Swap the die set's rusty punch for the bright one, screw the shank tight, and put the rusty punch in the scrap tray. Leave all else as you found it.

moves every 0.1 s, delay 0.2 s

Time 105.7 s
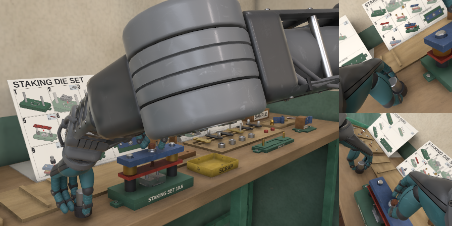C510 R487557460500600500404500526028t515525624i521568625m504568626r488569622e596506486 L450583424507599508570501429026t515474624i522430625m504436625r488438622e500505325

hold
Rt500505500i500495500m500495500r500495500
Rt501505499i500498499m500498499
Rt500504500i500496500m500496500
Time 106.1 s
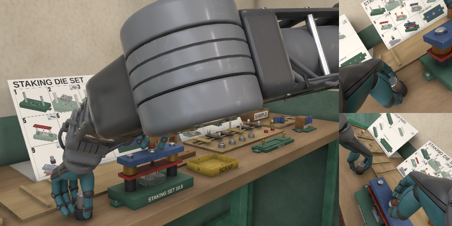C510 R487557460500600500404500526028t515525624i521568625m504568626r488569622e596506486 L450584424507599508570501429026t515474624i522430625m504436625r488438622e500505326

Rt500505498i500497499m500498499
Rt500501500i500498500m500498500
Rt500504499
Rt500501501i500498501m500496500r500495500 Lt502490497i499511497m500499500
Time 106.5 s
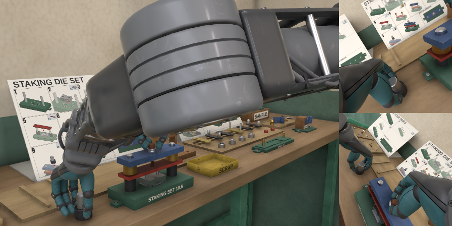C510 R487557460500600500404500526017t515532623i521563625m504564625r488564622e596506486 L450584424507599508570501429026t515474624i522430625m504436625r488438622e500505326

Rt500502501i500497501m500496500 Lt501497499i500504499m500500501
Rt500501501i500496500m500495500r500495500 Lt500501500i500499500m500499500r500499500
Rt500503500i500494500m500495500r500494500 Lt500503500i500496500m500497500r500496500
Rt500505500i500494500m500501500r500495500 Lt500504500i500495500m500495499r500494500
R501500500t499500500i500496500r500494500 Lt500506500i500493500m500490500r500489500
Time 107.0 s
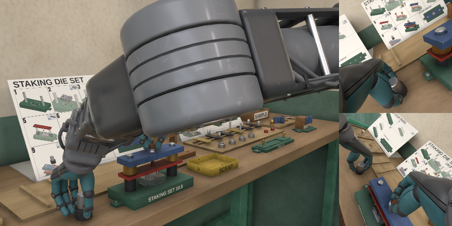C510 R487557460500600500404500526012t515534624i521560626m504560625r488559622e596506486 L450584424507599508570501429028t515476624i522430625m504435626r488438622e500505326

Rt500506498i500497498m500497498r500498500 Lt500504500i499498500m500492500r500490500
Rt501511496i499495497m500495498
Rt501508497i500497498m500495499
Rt501507498i500496499
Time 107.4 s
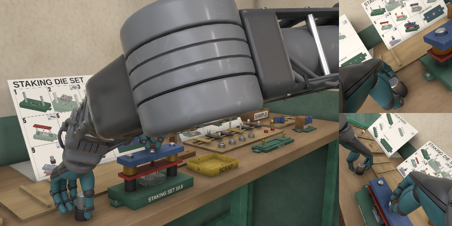C510 R487557460500600500404500526009t515535625i521557626m504561625r488553622e596506486 L450584424507599508570501429042t515481624i522423625m504426625r488427622e500505326

Rt501508497i500494498m501494498
Rt501509497 Lt500500501
Rt501510497i499494498r500499500
hold
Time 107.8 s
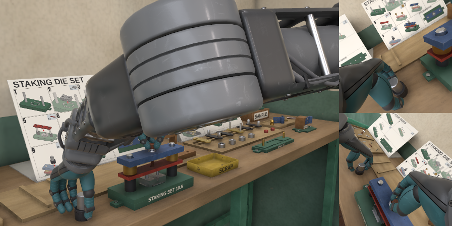C510 R487557460500600500404500526007t515537624i522557625m504560626r488553622e596506486 L450584424507599508570501429042t515482624i521425625m504425625r488424622e500505326

hold
L500501500
hold
hold
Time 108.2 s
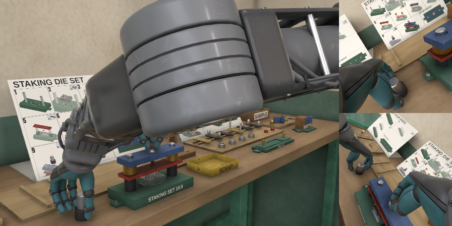C510 R487557460500600500404500526007t516537624i521557625m504560626r488552622e596506486 L450584424507599508570501429042t515482625i521425625m504425625r488424622e500505326

hold
R500490500 L501491500t500501500i500499500m500499500r500498500
R500480500 L501481500e503499494
R500470500i499493497m500493497 L500465500m500499500e505498491
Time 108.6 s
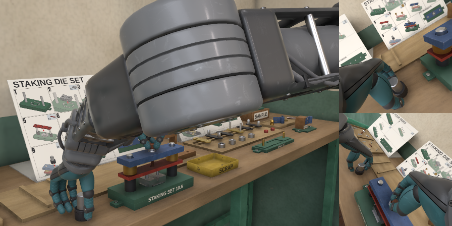C510 R487557460500600500404500526007t516537624i521557625m504560626r488552622e596506486 L450584424507599508570501429042t515482625i521425625m504425625r488424622e500505326

R500466501t500509497m500494498 L500455500i500499500
R502465502e501476502 L500446500e505500494
R507467504i500494498e505474507 L501443503500501500500t500494500i500505500m500505500r500505500e504499496
R522480511 L506447515500503500500i500505500e496496505
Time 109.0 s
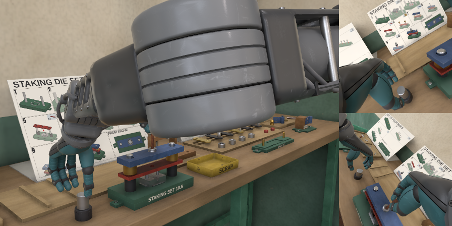C510 R487544460500600499404500526006t516537624i521557625m504559626r488552622e596501487 L450569424507599508570501429044t515483625i521424625m504423625r488423622e502504323

R538493519 L512455529499505501500t500494500i500505500r500505500
R552504527t500511496 L518473546499507501500t500496500i500505500m500505500r500505500
R558507530t500512496i499494498m500494497 L522489556499509501500t501495499i500503500m500501500
R561509530500499499500t501514495i499493497 L523499560499510502500t500498500i500502500m500503500
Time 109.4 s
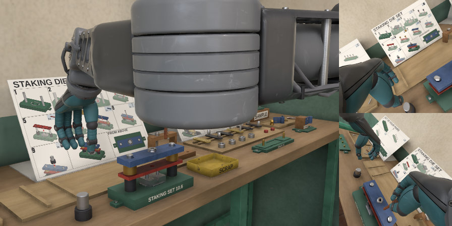C510 R497537465500600500404500526006t515537624i521556625m504559626r488552622e602494496 L453549431506600507567501426033t515477625i521429625m504428625r488428622e501503324

R560509532500497499500t501514495i499492497m501493496 L524501561498510502500m500501500
R556509537499491499500m501493497 L524503561498510502500t500501500e480482552
R550508543499485499500 L524503562499510502500e484481554
R545508544499483499500 L523502561499510502500
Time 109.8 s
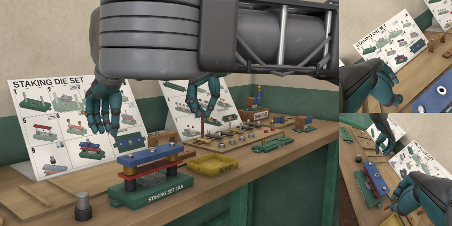C510 R522540477499600501403499523005t515537624i521556625m504559625r488552622e623495515 L463548456505600504556501417028t515474625i521431625m504431625r488431622e492496341

R539507540500484499500 L524502561499510502500
R530505530500487499500t500509497i500495498m500494497 L524503561499509501500
R519503520500491500500 L524502561499509502500
R509501510 L523503559499510502500e504495559
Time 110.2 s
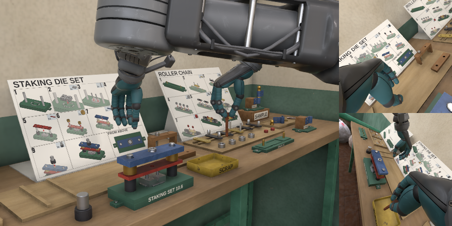C510 R539543494500600500400500501005t515537624i521556625m504559625r488552622e647499525 L472549481503600502544501410028t515475624i521431625m504431625r488431622e486489365

Ri499496499 L522504556500509502500e508496557
R500500500 L518507548500506501500
L515510540500504501500
L513512533
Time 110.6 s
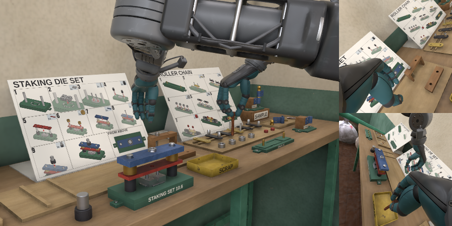C510 R543544498500600500400500496006t515537624i521556625m503559625r488552622e654500527 L482550504501600500532500405028t515475624i521431625m504431625r488431622e488487389

L512514530500502501500
L511515529
L511516528
L509515523
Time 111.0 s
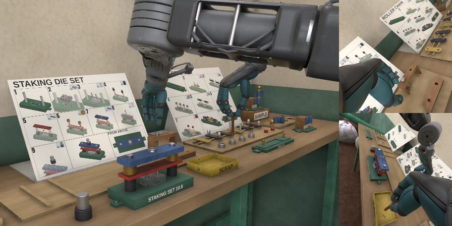C510 R543544498500600500400500496006t515537624i521557625m503559625r488552622e654500527 L487555518500600500528500404028t515475624i521431625m504431625r488431622e493490404

L507511517
L503507509
hold
hold
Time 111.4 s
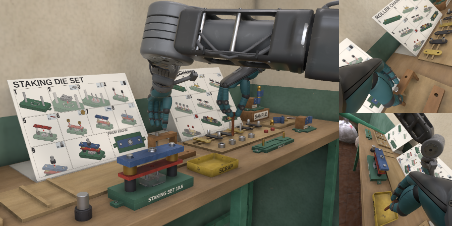C510 R543544498500600500400500496006t515537624i521557625m503559625r488552622e654500527 L491561527500600500528500404028t515475624i521431625m504431625r488431622e497494414

hold
L494503504t500498500i500501500r500503500e503500504
L488508507t501493498i500504499m500502499
L488511507t500498500i500501500m500501500
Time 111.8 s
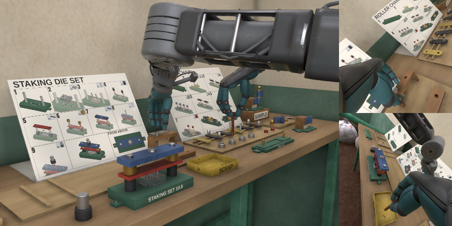C510 R543544498500600500400500496006t515537624i521557625m503559625r488552622e654500527 L491561527500600500528500404028t515475624i521431625m504431625r488431622e498495415

L493511504t500493498i500504499m500502499
L497511502t501489497i500506498m500503499
L498511501t500501500i500501500m500500501
L499508500t500498500i500502500m500501500
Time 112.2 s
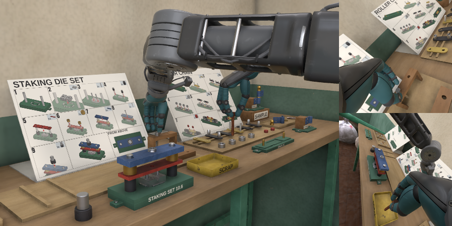C510 R543544498500600500400500496006t515537624i521557625m503559625r488552622e654500527 L487565529500600500528500404019t515469623i521435625m504433624r488434622e499498418

Lt499506502i500496501m500498501r500503500
Lt500497500i500501500m500501500r500501500
L500500500t500495499i500502500m500502500r500504500
Lt500493498
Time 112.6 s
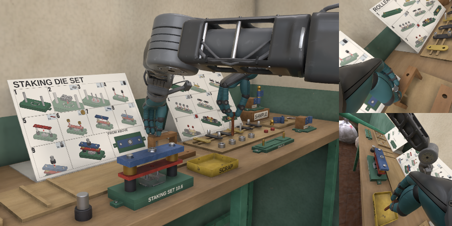C510 R543544498500600500400500496006t515537624i521557625m503559625r488552622e654500527 L486568529500600500528500404017t515467623i521436624m504433625r488436622e500499418

Lt500493498i500504499m500503499r500503500
Lt501493498i500504499r500502500
Lt501493498i500505498m500502499
Lt501492498i500506499m500502500
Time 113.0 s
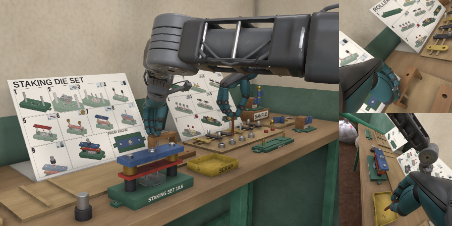C510 R543544498500600500400500496006t515537624i521557625m503559625r488552622e654500527 L486568529500600500528500404010t515463622i521438624m504436624r488439622e500499418

Lt501496499i500504499m500501500r500501500
Lt500500501i500501500m500499501
Lt500498499i499502499m500499500
L500499500t500499500i499501500
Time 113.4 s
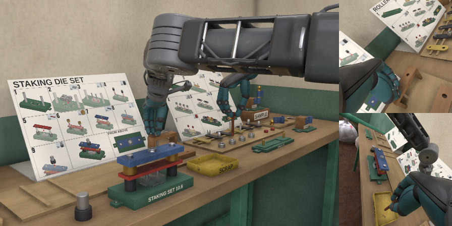C510 R543544498500600500400500496006t515537624i521557625m503559625r488552622e654500527 L486568529500600500528500404009t516462622i521439625m504438624r488440622e500499418

L500491500t501496499i500502500m500501500r500501500
Rt499509497m501493497 L500481500
L500471501r500501500
L500467500i500502499m500501500r500501500e499484497
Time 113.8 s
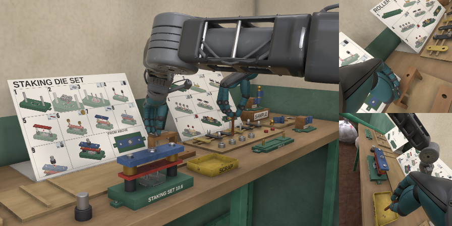C510 R543544498500600500400500496006t515537624i521557625m503559625r488552622e654500527 L487566529500600500528500404008t516462623i521440625m504438624r488441622e500499418

L500465499t500497499i500503499m500502500r500501500e499482497
L500466495t499502502i500501501m500503501r500505500e497483492
L500472482m500503501r500505500e490485479
L500477466t499502502i500501501m500504500r500506500e484482465
